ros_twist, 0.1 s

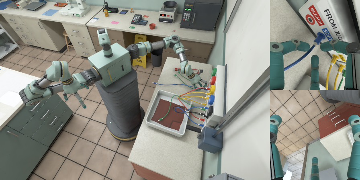R 218 -344 441, 0 0 -100, 57 82 0, 142, tips 0 -82 147, 71 41 147, -71 41 147. L 579 526 118, 66 31 -68, 63 26 73, 26, tips 0 21 133, 18 -10 133, -18 -11 133. Base. Camera 852 -349 1132, -51 33 -79, 63 77 -8

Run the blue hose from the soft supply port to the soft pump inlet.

right_twist: {linear: {x: 0.000, y: 0.000, z: 0.000}, angular: {x: 0.00, y: 0.00, z: 0.00}}
right_gripper: {position: 0.142}
right_thumb: {thumb_x: 0.000, thumb_y: 0.000, thumb_z: 0.000}
right_index: {index_x: 0.000, index_y: 0.000, index_z: 0.000}
right_middle: {middle_x: 0.000, middle_y: 0.000, middle_z: 0.000}
left_twist: {linear: {x: -0.075, y: -0.042, z: 0.110}, angular: {x: 0.00, y: 0.00, z: 0.00}}
left_gripper: {position: 0.026}
left_thumb: {thumb_x: 0.000, thumb_y: 0.000, thumb_z: 0.000}
left_index: {index_x: 0.000, index_y: 0.000, index_z: 0.000}
left_middle: {middle_x: 0.000, middle_y: 0.000, middle_z: 0.000}
cmd_vel: {linear: {x: 0.000, y: 0.000}, angular: {z: 0.00}}
